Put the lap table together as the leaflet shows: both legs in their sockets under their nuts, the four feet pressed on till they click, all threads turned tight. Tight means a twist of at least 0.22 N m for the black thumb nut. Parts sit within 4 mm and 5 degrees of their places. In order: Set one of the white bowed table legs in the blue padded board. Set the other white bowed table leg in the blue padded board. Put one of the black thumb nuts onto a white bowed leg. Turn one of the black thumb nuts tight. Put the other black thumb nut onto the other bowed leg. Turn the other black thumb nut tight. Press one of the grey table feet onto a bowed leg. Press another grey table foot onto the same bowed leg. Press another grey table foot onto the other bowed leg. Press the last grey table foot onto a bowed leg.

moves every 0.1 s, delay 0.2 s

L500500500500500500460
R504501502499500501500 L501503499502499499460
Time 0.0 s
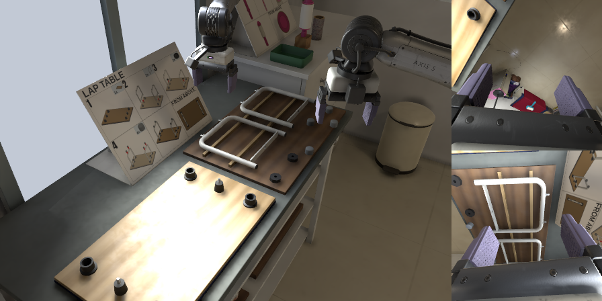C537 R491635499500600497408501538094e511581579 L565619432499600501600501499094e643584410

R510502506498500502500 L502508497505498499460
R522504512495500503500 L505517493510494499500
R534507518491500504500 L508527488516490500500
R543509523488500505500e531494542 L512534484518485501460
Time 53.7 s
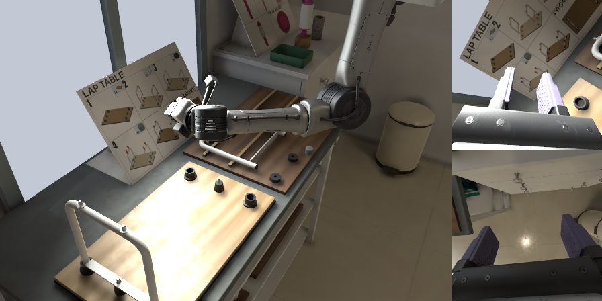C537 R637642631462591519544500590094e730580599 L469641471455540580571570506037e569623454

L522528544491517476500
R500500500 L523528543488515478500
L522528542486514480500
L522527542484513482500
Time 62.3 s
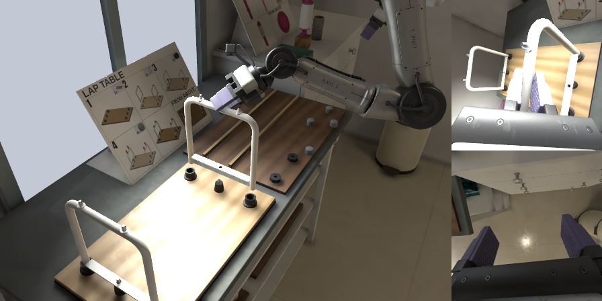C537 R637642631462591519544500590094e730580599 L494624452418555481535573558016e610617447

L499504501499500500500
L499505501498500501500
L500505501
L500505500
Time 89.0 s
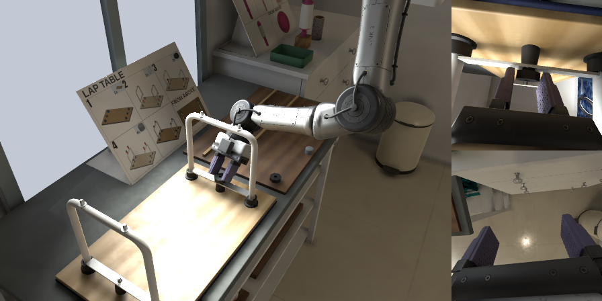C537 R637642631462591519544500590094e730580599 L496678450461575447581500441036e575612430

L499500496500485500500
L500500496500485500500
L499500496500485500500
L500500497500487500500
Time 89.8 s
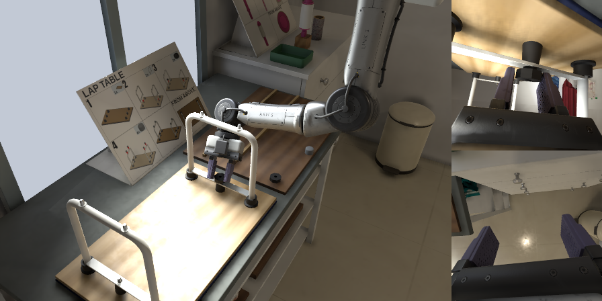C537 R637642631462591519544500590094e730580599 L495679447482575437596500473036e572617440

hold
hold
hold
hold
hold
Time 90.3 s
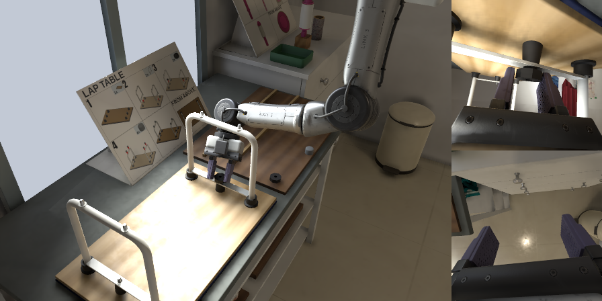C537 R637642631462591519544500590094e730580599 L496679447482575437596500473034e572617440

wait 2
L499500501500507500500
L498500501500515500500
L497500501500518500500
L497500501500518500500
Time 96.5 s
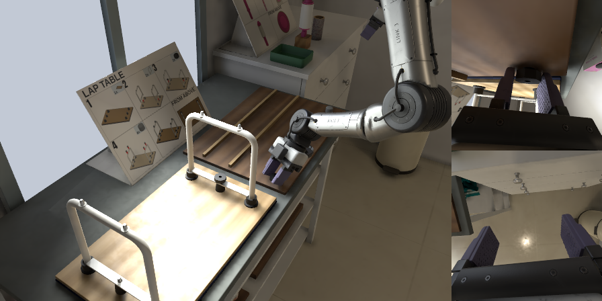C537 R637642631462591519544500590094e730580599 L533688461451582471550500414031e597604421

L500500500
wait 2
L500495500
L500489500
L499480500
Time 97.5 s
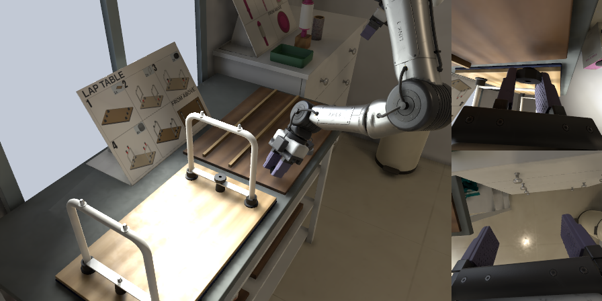C537 R637642631462591519544500590094e730580599 L532678461451582471550500414031e596600416

L470457506501502499500e473489489
L469456506501502498500e470489491
L468456506500502498500e469490492
L468455506500503498500e467490494
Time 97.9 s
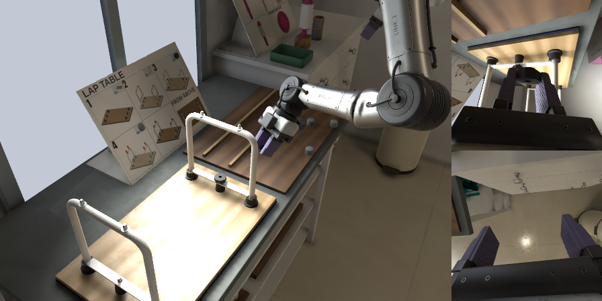C537 R637642631462591519544500590094e730580599 L521660463452584474548500412031e585595410

L469456506501503498500e467489495
L469456506501502498500e467488496
L468457505501503499500e467487498
L466461499501505499500e470481494
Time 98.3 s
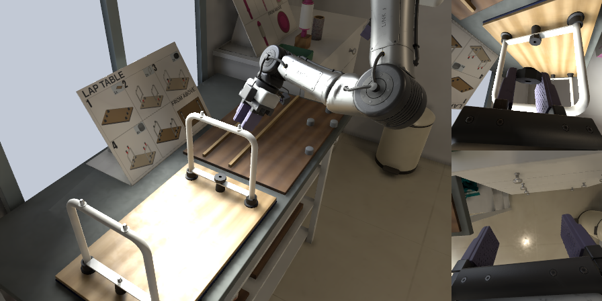C537 R637642631462591519544500590094e730580599 L508641465454586477544500410031e571590407

L465468490501507498500
L464477478500508498500
L465485468500507499500
L469492460500501501500
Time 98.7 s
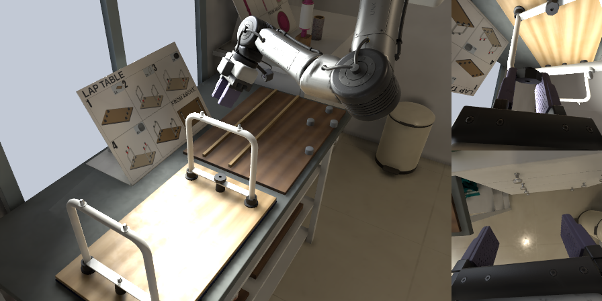C537 R637642631462591519544500590094e730580599 L493625463454587482537500407031e561580403

L473497454500495502500e510490492
L475501451499490502500
L476501449499488502500
L477502449499487502500
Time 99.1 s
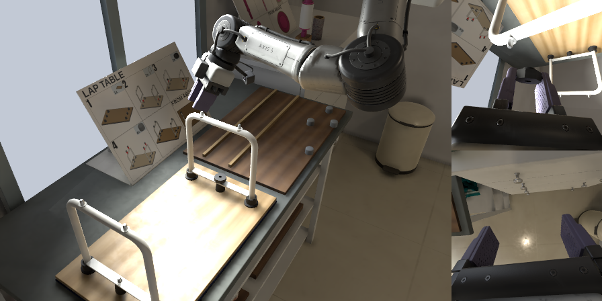C537 R637642631462591519544500590094e730580599 L481622445454587481537500407031e564575400

L478503448499487502500e500499500
L478502449498487502500e496497500
L477501449498487502500e493497501
L477502450498487502500e490499502
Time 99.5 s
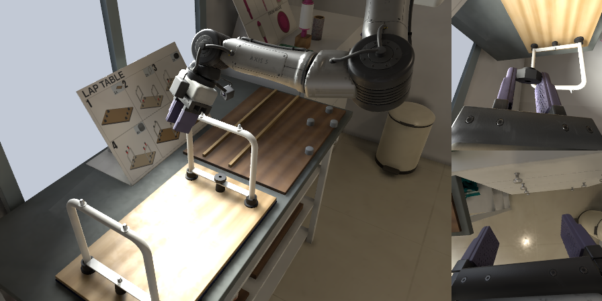C537 R637642631462591519544500590094e730580599 L471623422456585472554500416031e565575400

L478503449498487502500e487498503
L478502449498487502500e484497504
L478501451498487502500e481496505
L481502456498489501500e480496505
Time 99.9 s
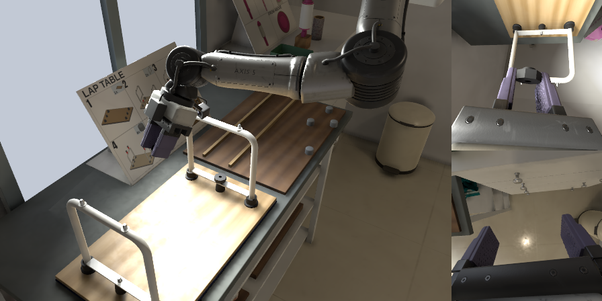C537 R637642631462591519544500590094e730580599 L462624400460584462569500428031e559574401

L485502464499491501500e482496505
L492501480499494501500
L497500494
hold
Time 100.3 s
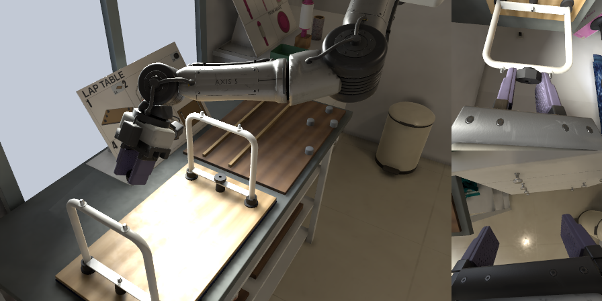C537 R637642631462591519544500590094e730580599 L455624382465582455579500439031e552572402

hold
L500500500
hold
R500501500 L500502500
R500505500e500505500 L500506500e500505500
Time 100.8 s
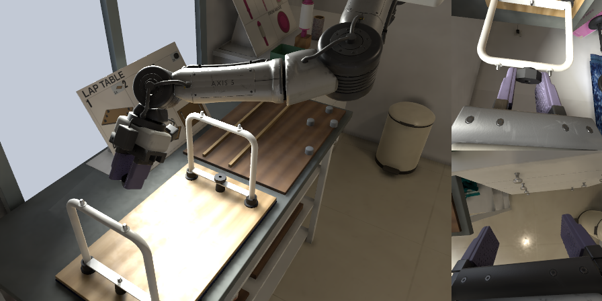C537 R637642631462591519544500590094e730580599 L455624382465582454580500439031e552572402

R500511500e500511500 L500511500e500511500
R500516500e500517500 L500516500e500517499
R500521500e500521500 L500520500e500520500
R500525500e499523499 L500525500e500523501
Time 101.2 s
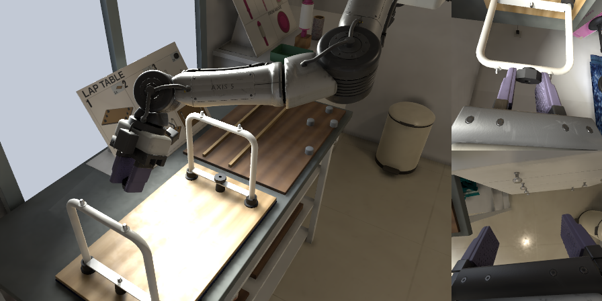C537 R637646631462591519544500590094e730584599 L455628382465582454580500439031e552577403

R500526500e499523499 L500526500e500523501
R500523500e500522499 L500524500e500522500
R500521500e500521500 L500521500e500521500
R500520500e500521500 L500520500e500520500
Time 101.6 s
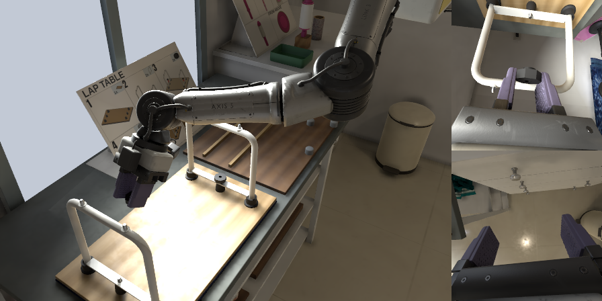C537 R637656631462591519544500590094e730594599 L455638382465582454580500439031e551586403

R500521500e500521500 L500521500e500521500
R500522500e500521500 L500522500e500521500
R500521500e500521500 L500520500e500521500
R500520500e500521500 L500520500e500521500
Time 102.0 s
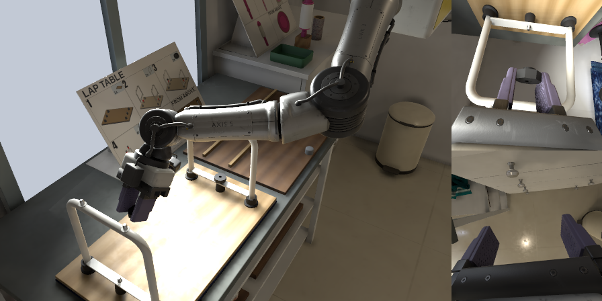C537 R637665631462591519544500590094e730603599 L455647382465582454580500439031e551595403

R500520500e500521500 L500521500e500521500
R500521500e500521500 L500521500e500521500
R500520500e500521500 L500520500e500521500
R500520500e500521500 L500520500e500521500
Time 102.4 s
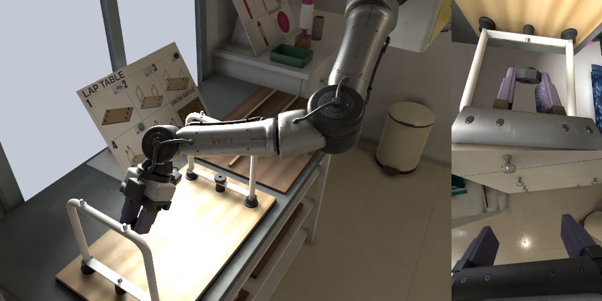C537 R637675631462591519544500590094e730612599 L455657382465582454580500439031e551605403

R500522500e500521500 L500522500e500521500
R500521500e500520501 L500520500e500520500
R500519500e500520501 L500519500e500520500
R500517500e501519501 L500518500e500520499
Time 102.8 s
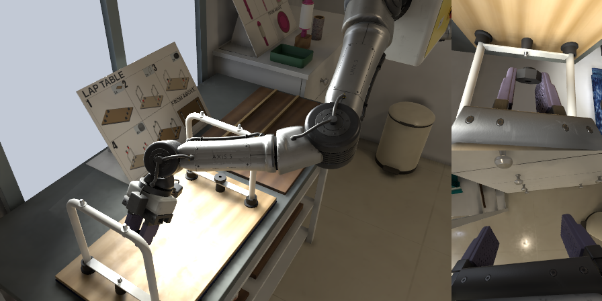C537 R637684631462591519544500590094e730621599 L455666382465582454580500439031e551614403

R500514500e501518501 L500514500e501518498
R500509500e501512501 L500509500e500512499
R500504500
hold
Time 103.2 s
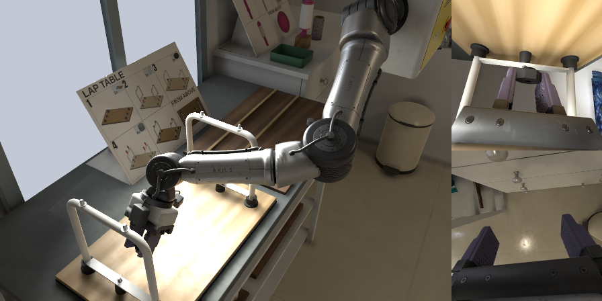C537 R637690631462591519544500590094e730628599 L455672382465582454580500439031e552621402

hold
hold
hold
L498501498
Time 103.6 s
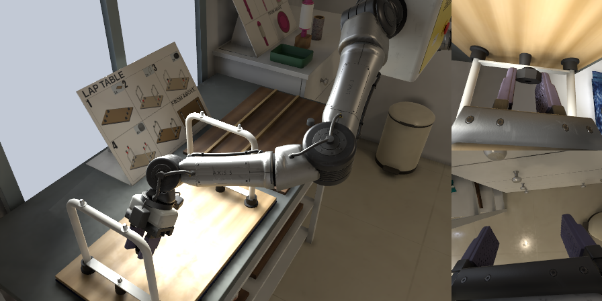C537 R637691631462591519544500590094e730628599 L455673382465582454580500439031e552621402

L495501494
L490502488
L486503483
L484503481500501500500
L483503480
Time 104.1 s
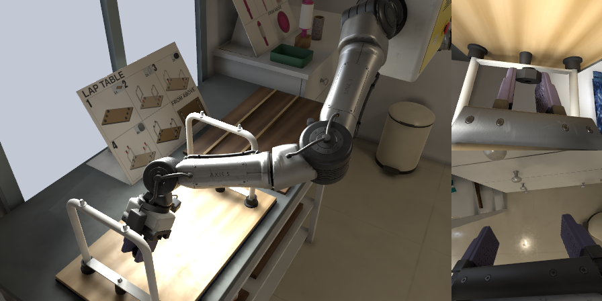C537 R637691631462591519544500590094e730628599 L452674378466582454580500439031e547620404

L485503481
L487502484500500500500
L493501491
hold
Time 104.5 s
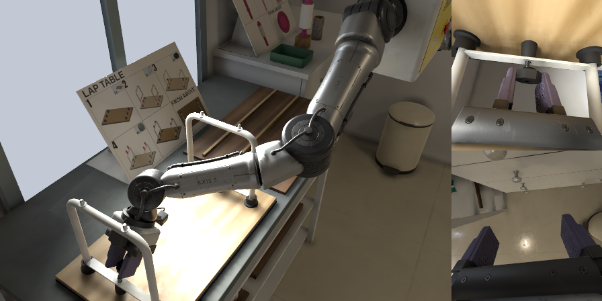C537 R637691631462591519544500590094e730628599 L446675370465582455579500439031e539619408

hold
hold
hold
L499502500
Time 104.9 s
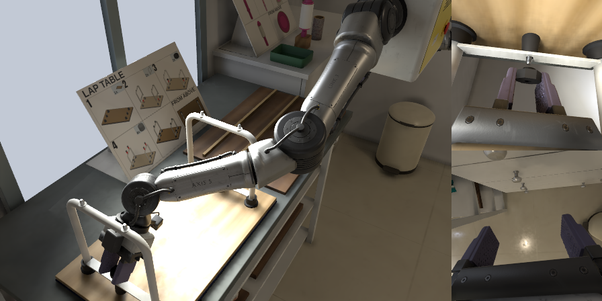C537 R637691631462591519544500590094e730628599 L445675368465582455579500439031e538619408

L499503500
L499504500
L499503500
L500504500
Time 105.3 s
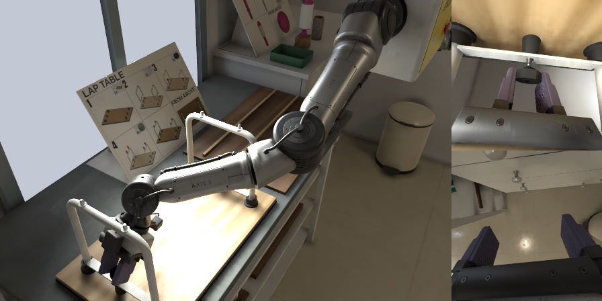C537 R637691631462591519544500590094e730628599 L444676368465582455579500439031e537619409

L500504500
L500504500
L500504500
L500504500
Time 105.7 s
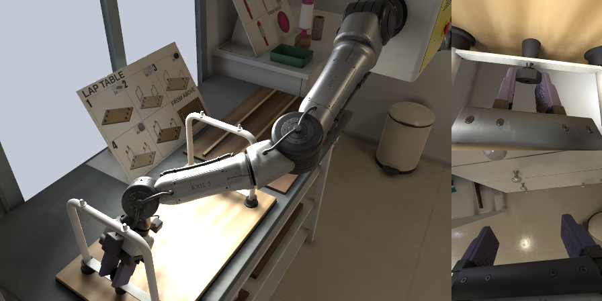C537 R637691631462591519544500590094e730628599 L444678368465582455579500439031e537620410

L500500500
hold
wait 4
L499500501500507500500
L499501501500514500500
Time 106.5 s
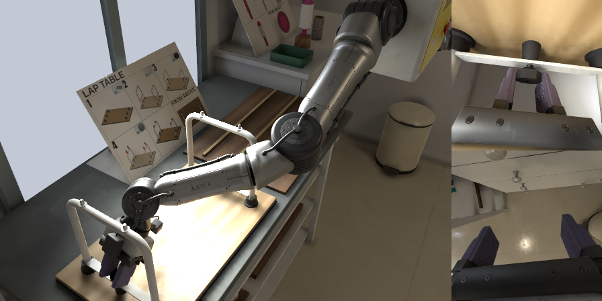C537 R637691631462591519544500590094e730628599 L444678368465582455579500439031e537620410

L499501501500517500500
L499501502500517500500
L499501502500517500500
L499501502500516500510
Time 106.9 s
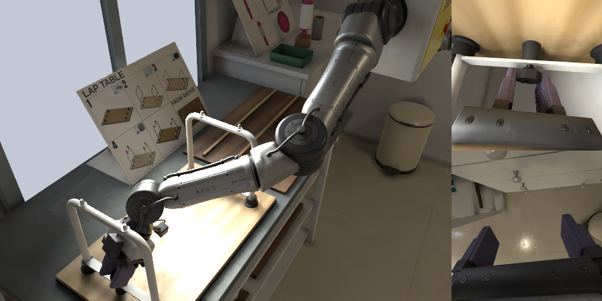C537 R637691631462591519544500590094e730628599 L444678368457582463566500425031e540620408

L500501501500510500505
hold
L500501500
L500500500499500501500
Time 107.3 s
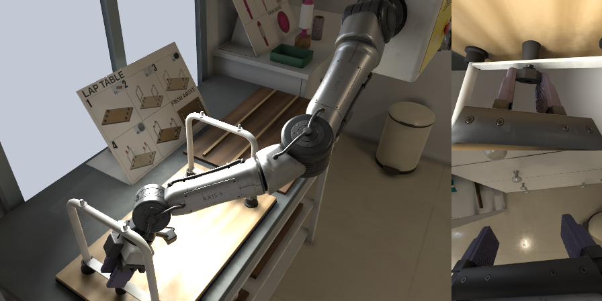C537 R637691631462591519544500590094e730628599 L443678369451582471551500414031e541620407

L502500501497500505500
L503501502495500509500
L493502499496500507500
L481501495
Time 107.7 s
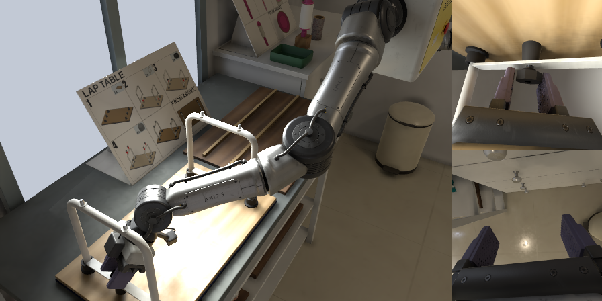C537 R637691631462591519544500590094e730628599 L444678369447579469551500414036e545621406

L483498492
L497498493
L517500503e522506490
L531502512e540511484
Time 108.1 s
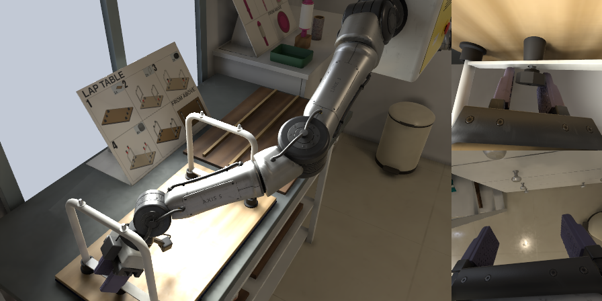C537 R637691631462591519544500590094e730628599 L439678367444576467551500414036e540621409

L524501512
L507501508
L484500498500497500500
L469500488501493500500
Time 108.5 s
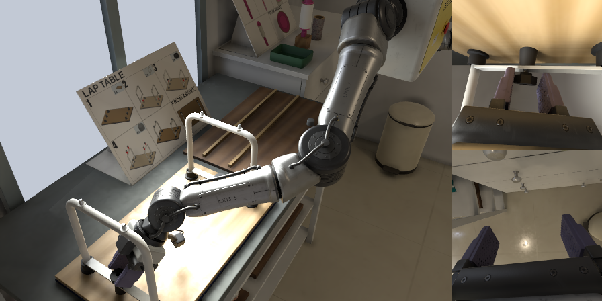C537 R637691631462591519544500590094e730628599 L448679371444576467551499414036e551624405

L477498485500494500500e466490515
L494498489
L514500501e518502490
L530502513e538509482
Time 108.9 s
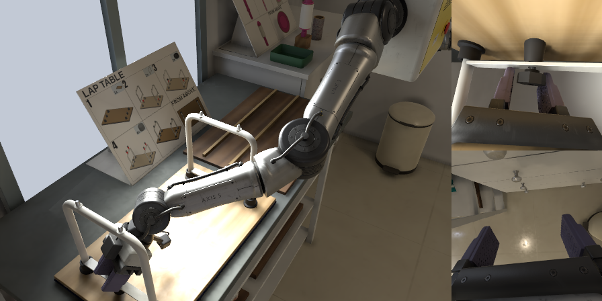C537 R637691631462591519544500590094e730628599 L439678367446576463556500417036e539622409

L526502514e532506486
L509501510
L487501498500497500500
L471500488501493500500
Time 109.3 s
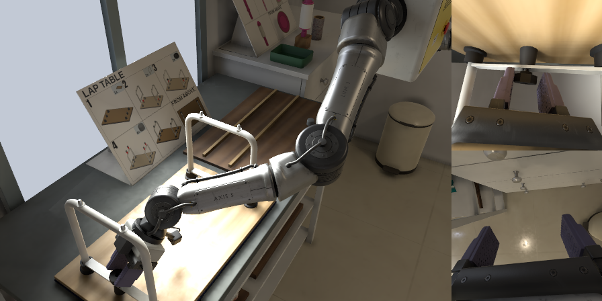C537 R637691631462591519544500590094e730628599 L448679371446576463556500417036e550624405

L477498484500494500500e466490515
L494498489
L513500500e515501491
L528502513e535508483
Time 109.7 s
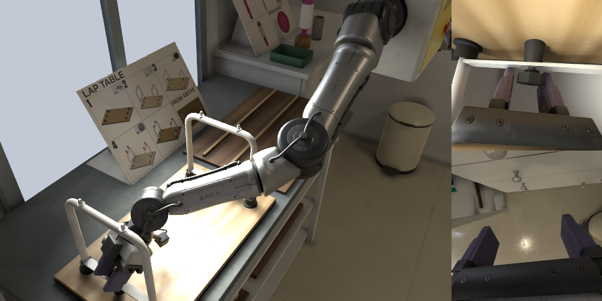C537 R637691631462591519544500590094e730628599 L440678366449575459562500421036e539621409

L525501515
L510501511
L489501499500497500500
L474500487500494500500
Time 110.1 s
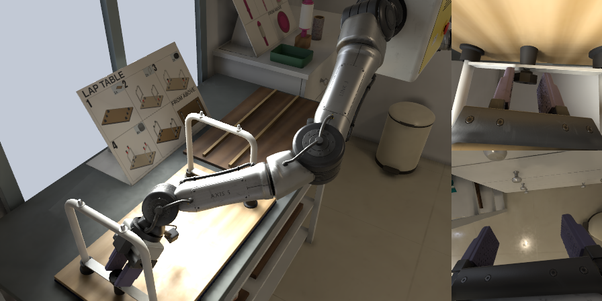C537 R637691631462591519544500590094e730628599 L447679371449575459562500421036e549624405

L477498483500494500500e466490516
L492498487
L510499500e512500492
L525502513e532507484
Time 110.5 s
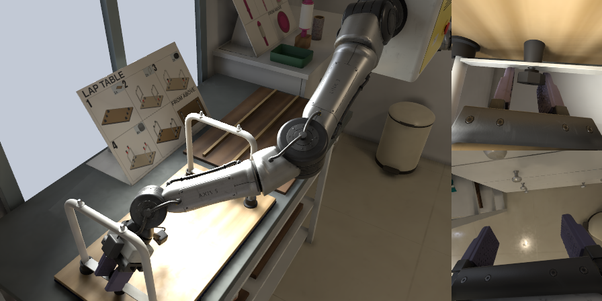C537 R637691631462591519544500590094e730628599 L440679366452575456567500426036e538621410

L524502517e529506486
L511501513
L492501500500497500500
L476500487501494500500
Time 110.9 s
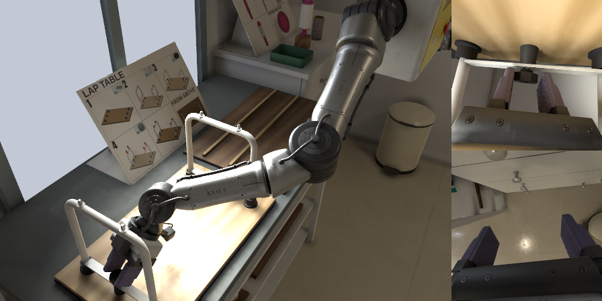C537 R637691631462591519544500590094e730628599 L447679371452575456567500426036e547623406

L478499482500494500500e467493517
L492498487500497500500e486495507
L509499499500499500500e510500493
L523501513e529504483
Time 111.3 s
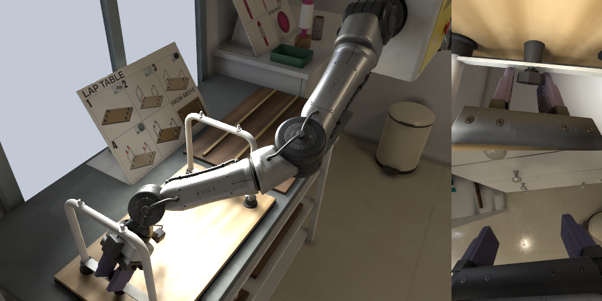C537 R637691631462591519544500590094e730628599 L441679366455576452572500431036e537622411

L522501518e528503485
L510501513
L493501501500498500500
L479500487500495500500
